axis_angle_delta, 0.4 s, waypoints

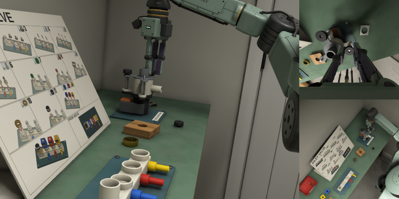R 610 -384 139, 0 0 -100, -38 -92 0, 24. Base. Camera 409 593 261, 19 -96 -21, -97 -22 10

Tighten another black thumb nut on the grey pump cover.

position: -0.1 0.0 0.0; rotation: 0.00 0.00 -1.00 52.3; gripper: 2.1
base: 0.0 0.0 0.0
